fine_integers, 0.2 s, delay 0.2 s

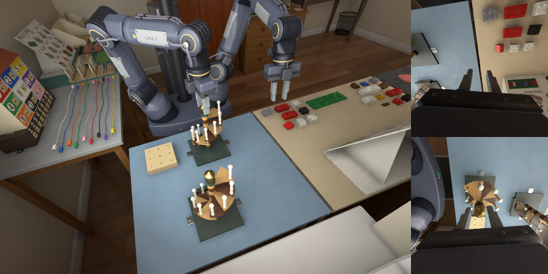R 411 -1 961, 0 0 -100, 99 13 0, 38. L 425 289 923, 20 -4 -98, 20 98 0, 32. Base. Camera 919 -126 1363, -67 16 -72, 32 94 -9
41116,-78,96097,-20711,-23608,37,3819,42503,28908,92268,2963,29273,-263,3153,0,0,0

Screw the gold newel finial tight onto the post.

40919,-918,100222,-20707,-23612,41,3819,42509,28904,92267,2963,29274,-269,3153,3,-1,1
